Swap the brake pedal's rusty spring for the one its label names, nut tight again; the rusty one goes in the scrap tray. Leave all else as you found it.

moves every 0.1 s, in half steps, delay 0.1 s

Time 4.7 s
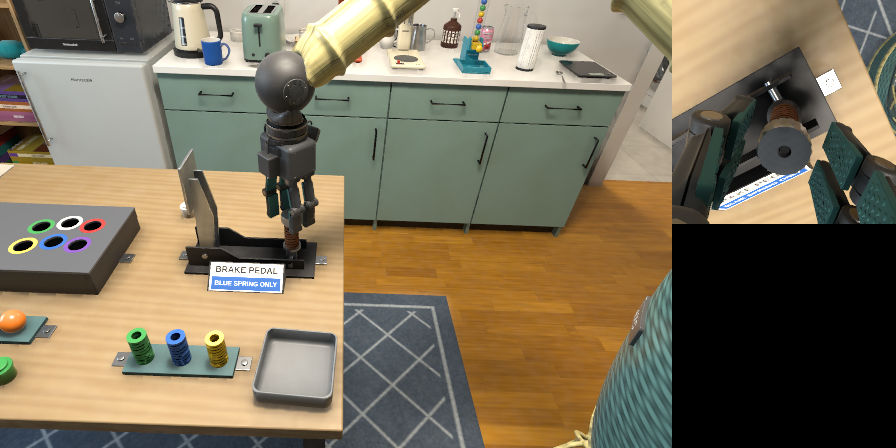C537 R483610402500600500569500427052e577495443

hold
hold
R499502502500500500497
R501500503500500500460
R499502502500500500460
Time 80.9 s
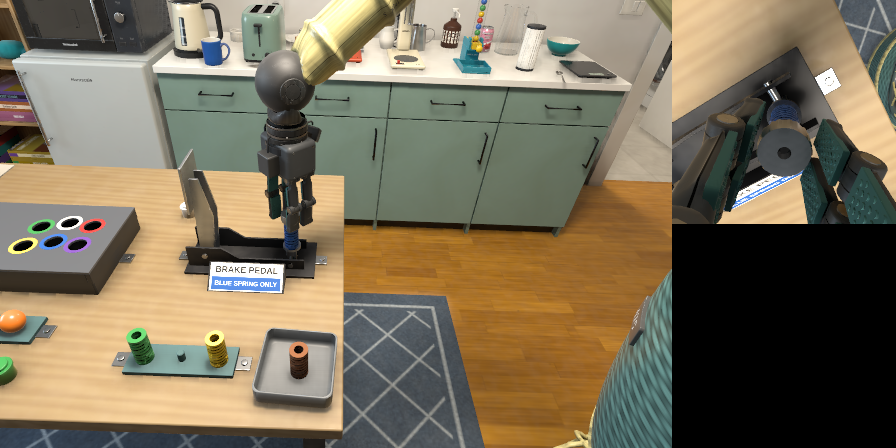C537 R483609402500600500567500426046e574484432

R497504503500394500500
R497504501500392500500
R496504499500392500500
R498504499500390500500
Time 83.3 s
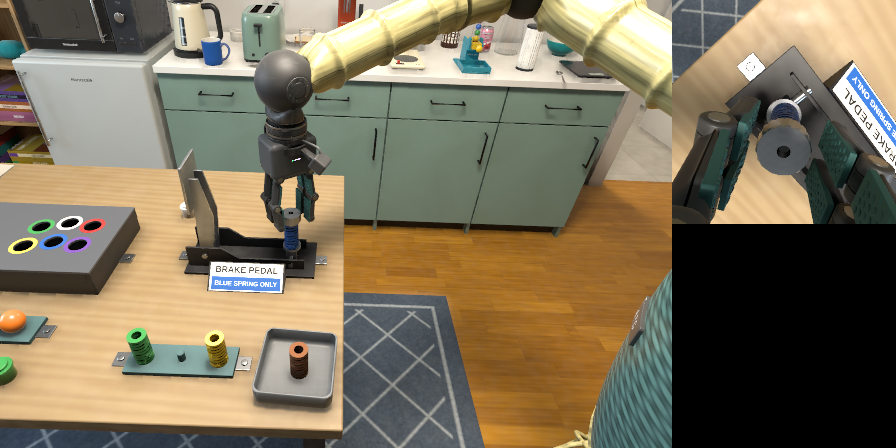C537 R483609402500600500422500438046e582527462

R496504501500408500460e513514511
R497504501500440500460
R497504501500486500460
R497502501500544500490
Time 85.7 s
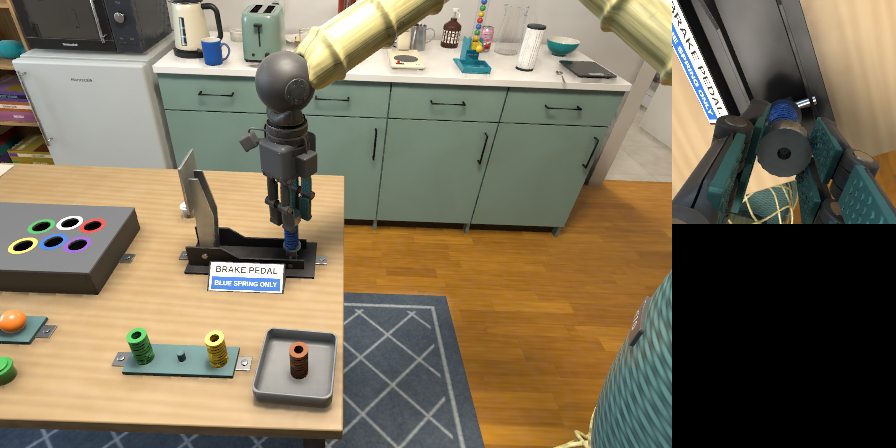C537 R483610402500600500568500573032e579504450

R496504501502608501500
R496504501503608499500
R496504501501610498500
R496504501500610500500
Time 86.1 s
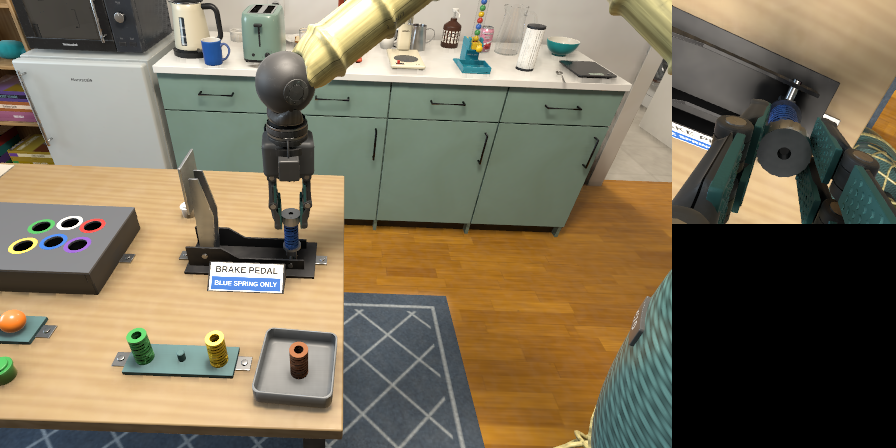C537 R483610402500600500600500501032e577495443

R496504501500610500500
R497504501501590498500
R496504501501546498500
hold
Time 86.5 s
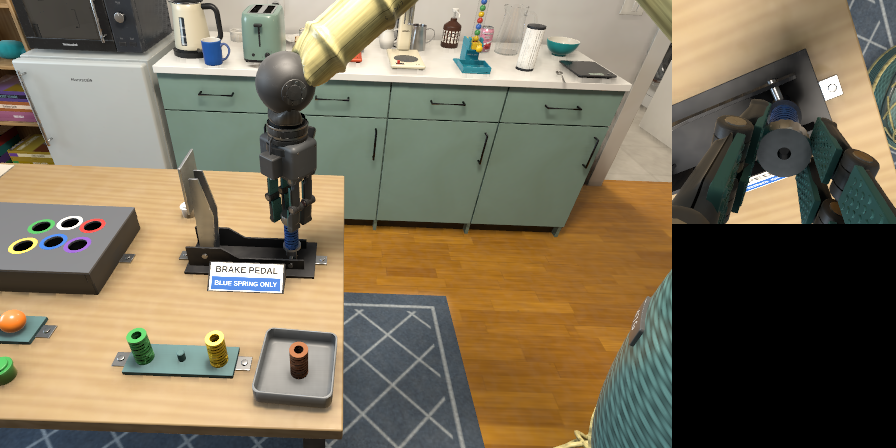C537 R483610402500600500572500431032e574486434

hold
R497504501500506500514
R497504501500502500500
R497504501500462500500
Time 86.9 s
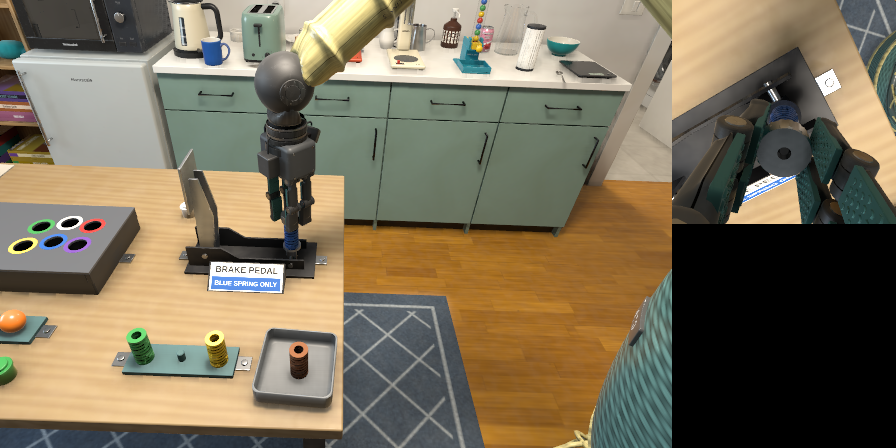C537 R483610402500600500567500426032e574485433

R497502501500416500500
R497504501500394500500
R497504501500392500500
R498504499500392500500
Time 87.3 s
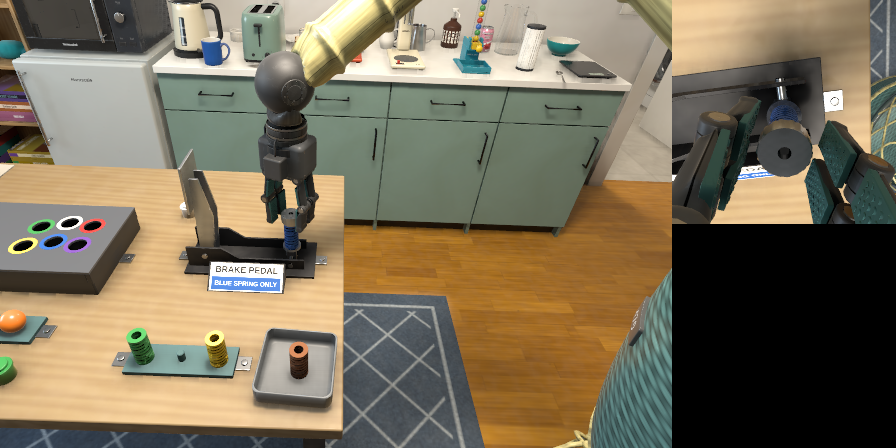C537 R483610402500600500594500467046e576491439

R497504501498392499500
R497504501498390499500
R497504503500390500500
R497504501500390500500
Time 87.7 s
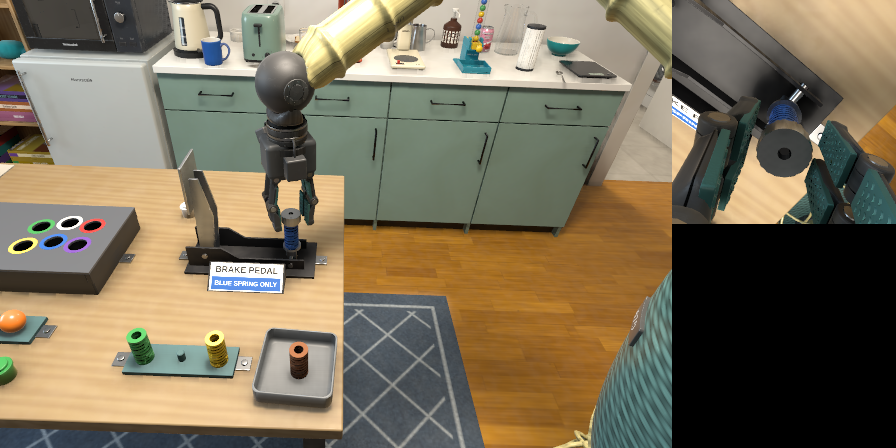C537 R483610402500600500589500546046e578501448

R498504499500392500500
R496504501500394500500
R497504501500396500500
R498504499500396500500
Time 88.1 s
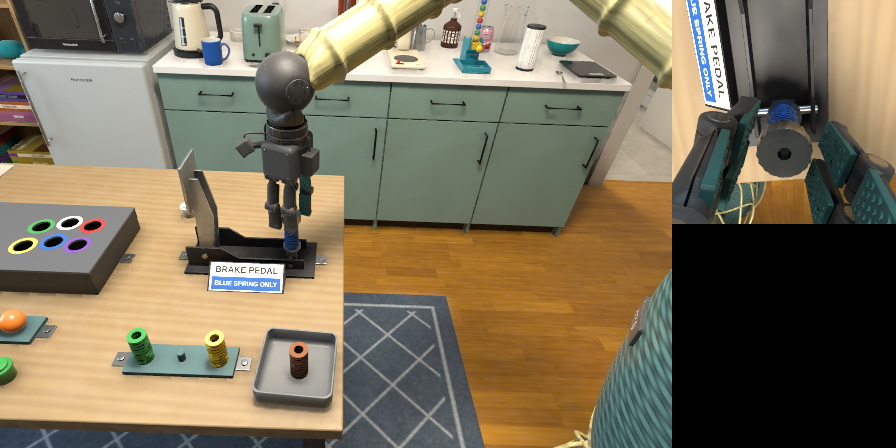C537 R483610402500600500528500596046e580509453

R498504499500396500500
R497504501501398498500
R497504503500396500500
R497504501498396499500e515522518
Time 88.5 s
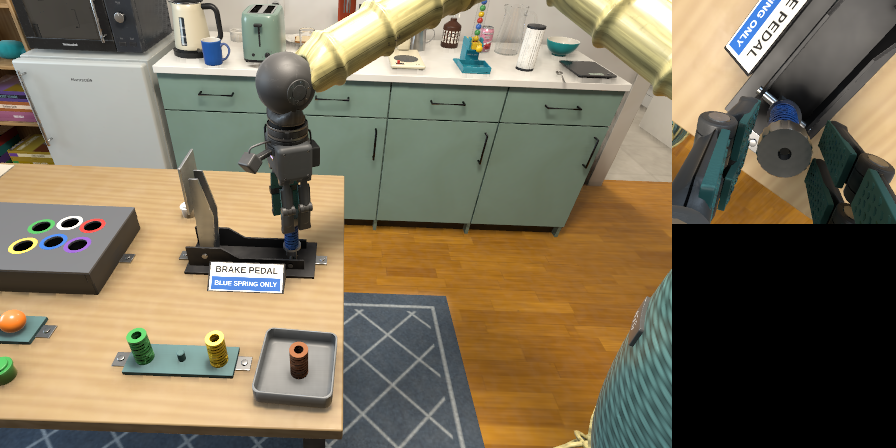C537 R483610402500600501452499588046e581515457

R498504499498396499500
R497504501500396500500
R497502501500396500500
R497504501500398500500
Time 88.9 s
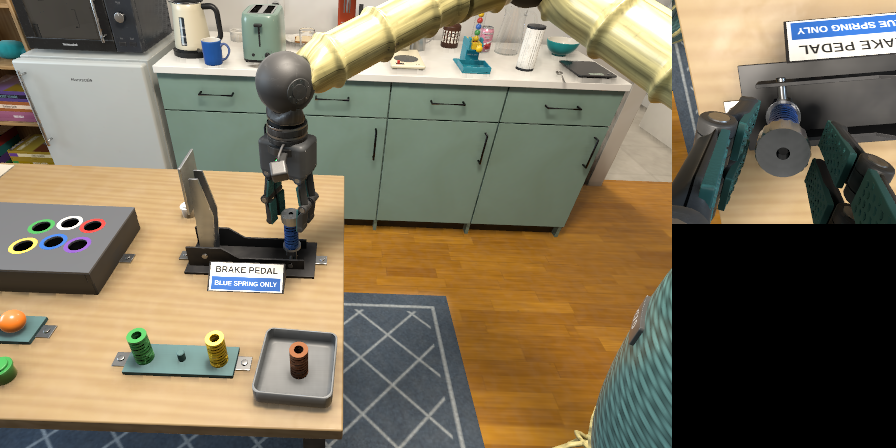C537 R483610402500600500404500529046e582522460

R497504501500396500500
R498504499500396500500
R496504499500396500500e509516510
R497504501501396498500
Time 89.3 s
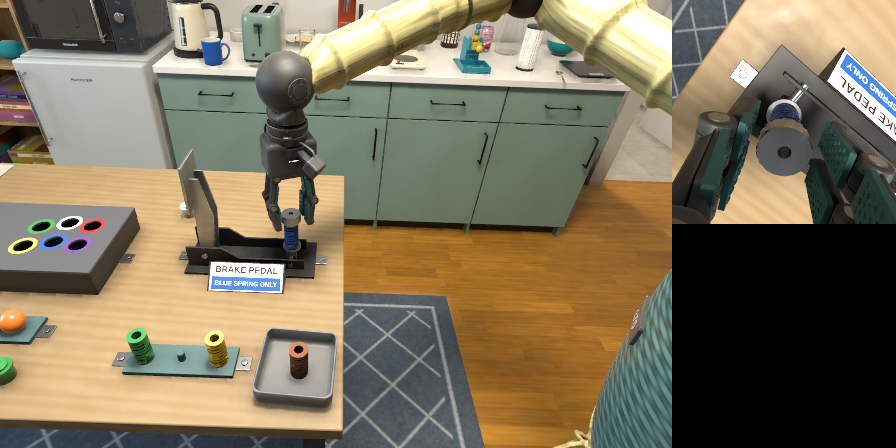C537 R483610402500600500407499462046e582526462

R497504501500396500500
R497504501500408500460
R497502501500442500460
R497502501500486500460
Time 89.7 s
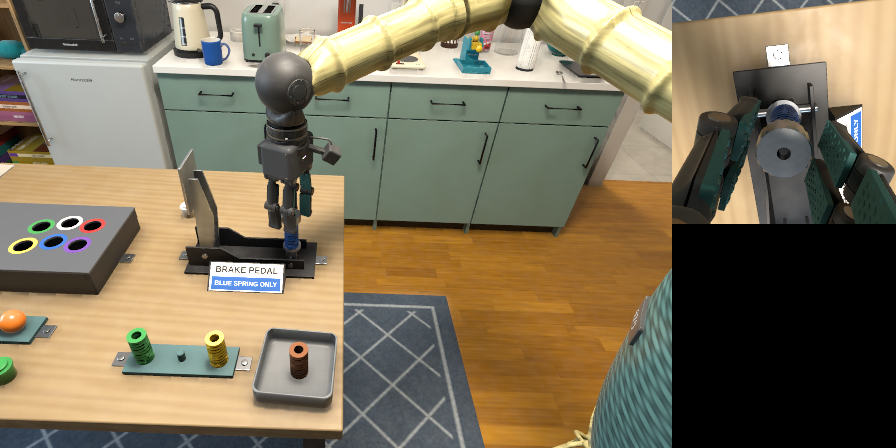C537 R483610402500600500467500406041e582531463

R497504501500544500500
R497504501500586500500
R497504501500602500500e508474496
R497504501500604500500
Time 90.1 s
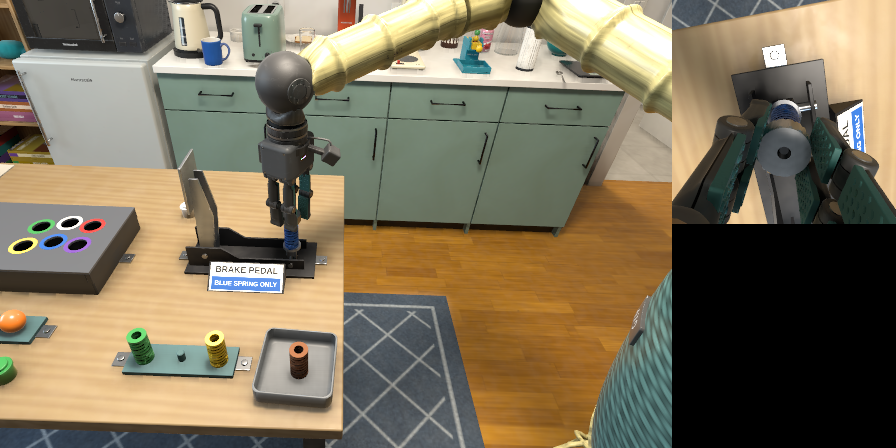C537 R483610402500600500446500416031e582529463

R497504501500604500500
R497504501500604500500
R496504501500606500500
R496504501500604500500
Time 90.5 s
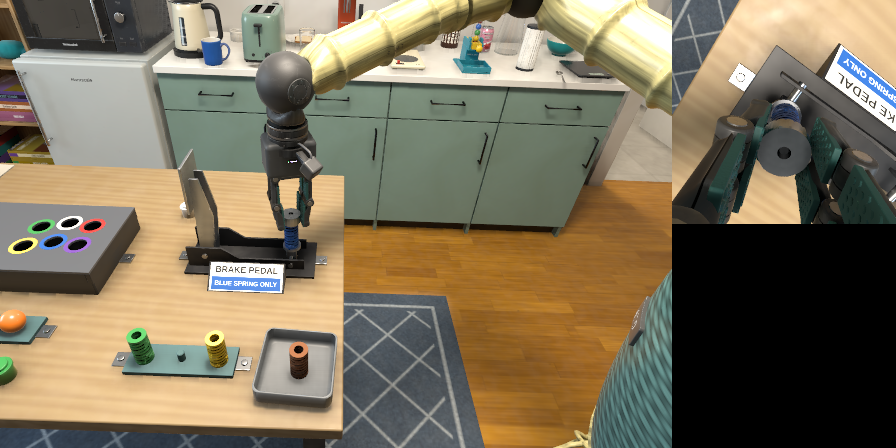C537 R483610402500600500402500479031e582525461

R496504501500604500500
R496504501500604500500e507468492
R496504501500606500500
R496504501500606500500
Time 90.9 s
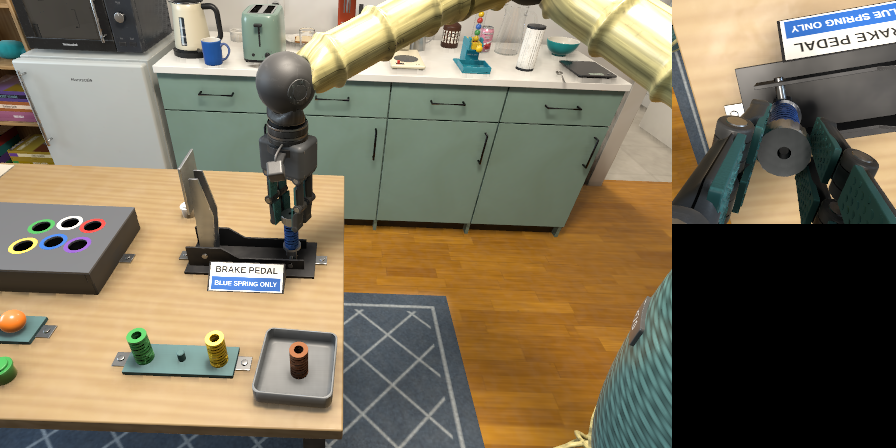C537 R483610402500600500416500554031e582520459

R496504501500604500500
R496504501500604500500
R496504501500606500500
R496504501500606500500
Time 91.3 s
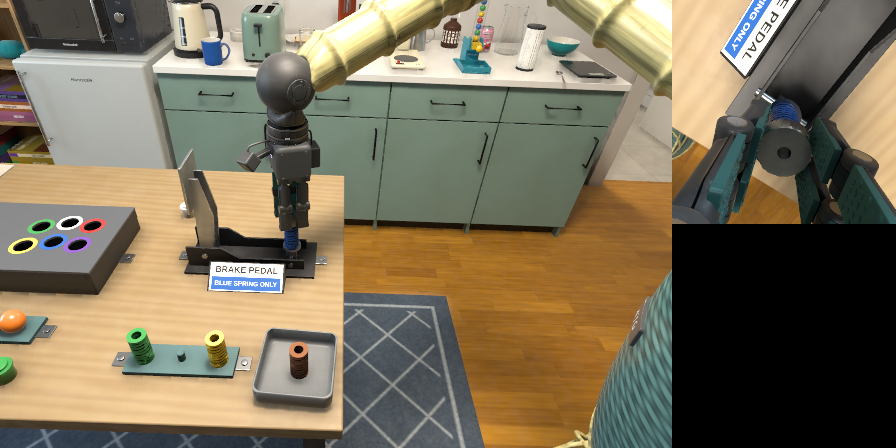C537 R483610402500600500468500595031e581514456

R496504501500604500500
R496504501500592500500
R496504501500554500500e507474492
hold
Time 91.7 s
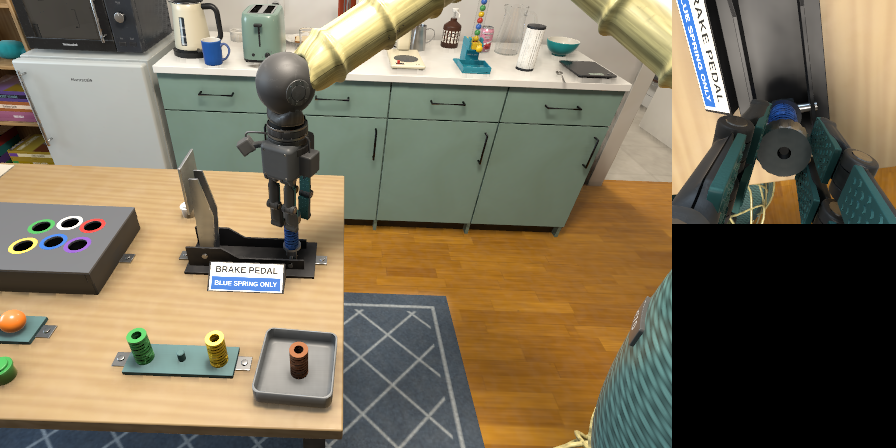C537 R483610402500600500551500586031e579507452

R496504501500502500500
hold
hold
R496504501500518500500
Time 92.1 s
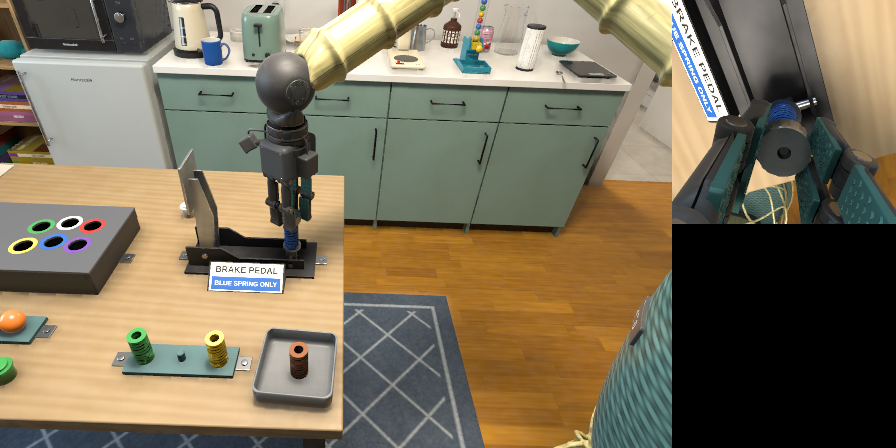C537 R483610402500600500557500582031e579507452

R496504501500536500500
R496504501500542500500
R496504501500544500500
R496504501500544500500
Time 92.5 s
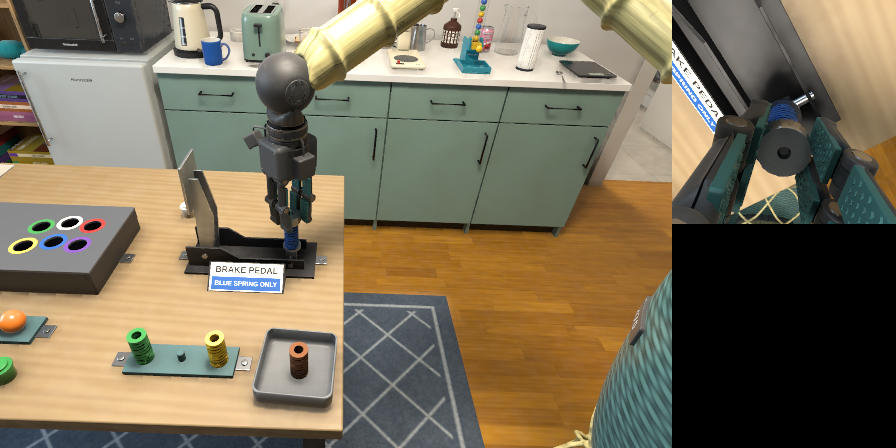C537 R483610402500600500573500568031e579505451

R496504501500544500500
R496504501500544500500
R496504501500544500500
R496504501500544500500
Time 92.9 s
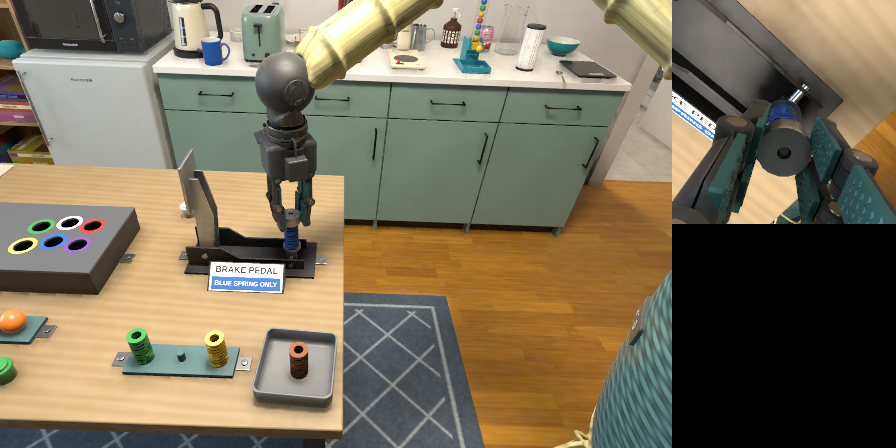C537 R483610402500600500593500537031e578501448

R496504501500544500500
R496504501500536500500
R497504501500500500500
hold
